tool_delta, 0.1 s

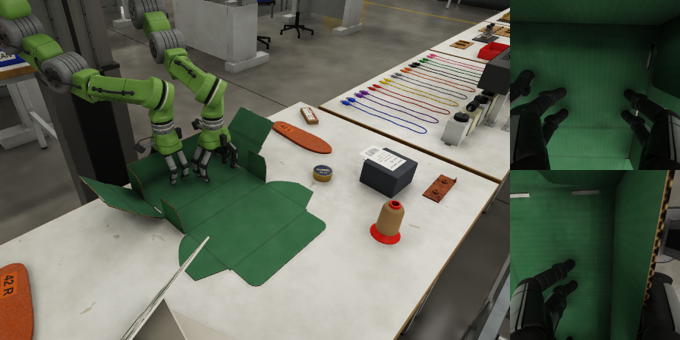R -236 647 845, 2 100 -1, -71 2 70, 58, tips 18 -36 146, 18 38 146, -18 38 146, -18 -36 145. L -102 645 869, 2 100 -2, 70 0 72, 83, tips 18 50 146, 18 -50 146, -18 -50 147, -18 50 147. Base. Camera 663, 2 60 80, 100 -3 0

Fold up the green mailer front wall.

R501502519496500500499t500497501i500496500m500495499r500496502 L506502519500503500485t500499500i500508502m500502500r500489500 B500500500
